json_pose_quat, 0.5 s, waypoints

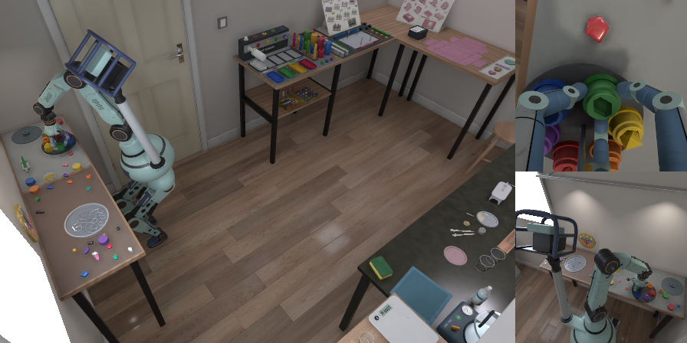R 291 -203 38, 7 8 -99, 99 -14 6, 39, tips 0 -26 147, 24 14 147, -24 14 146. Base. Camera 294 1712 1411, -42 -56 -71, -80 59 1
{"arm": {"position": [0.291, -0.203, 0.038], "rotation": [0.010, -0.752, -0.657, -0.053], "gripper": 0.039, "thumb": [0.000, -0.026, 0.147], "index": [0.024, 0.014, 0.147], "middle": [-0.024, 0.014, 0.146]}, "base": [0.000, 0.000, 0.000]}

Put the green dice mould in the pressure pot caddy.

{"arm": {"position": [0.290, -0.203, 0.037], "rotation": [0.011, -0.751, -0.658, -0.053], "gripper": 0.046, "thumb": [0.000, -0.031, 0.146], "index": [0.028, 0.016, 0.146], "middle": [-0.029, 0.017, 0.147]}}
